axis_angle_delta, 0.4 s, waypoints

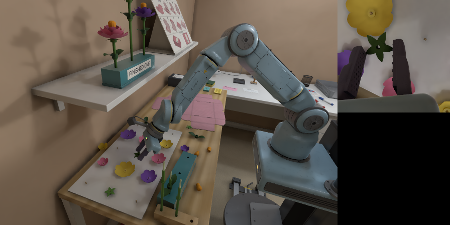R 641 286 66, 49 34 -80, 58 -82 0, 36. Base. Camera 390 753 535, 25 -83 -50, -95 -32 6

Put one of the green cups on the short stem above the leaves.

position: -5.1 5.1 5.7; rotation: 0.02 -0.03 1.00 26.1; gripper: 3.1
